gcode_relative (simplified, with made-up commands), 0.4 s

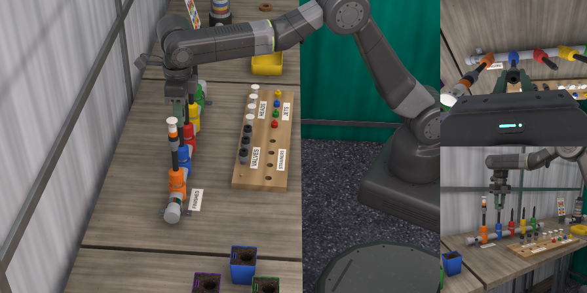R 556 399 189, 1 0 -100, 45 -90 0, 26. Base. Camera -189 1369 1063, 43 -66 -62, -84 -53 -1

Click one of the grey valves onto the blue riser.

G91 G1 X0.6 Y0.2 Z7.6 A0.0 B0.0 C0.0 S16.1
